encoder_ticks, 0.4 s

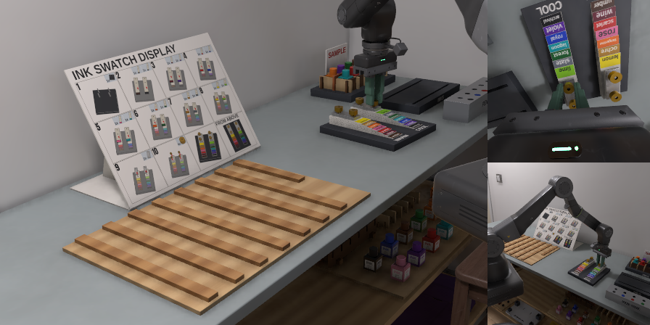R joints 8 61 63 0 55 164, 669 -147 67, 0 0 -100, -14 99 0, 20. Torso joints 466. Base. Camera -626 911 566, 82 -43 -37, -48 -88 -4
2135,2746,2767,2049,2679,3918,20,466,0,0,2048

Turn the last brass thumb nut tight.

2135,2747,2767,2049,2679,3944,31,466,0,0,2048
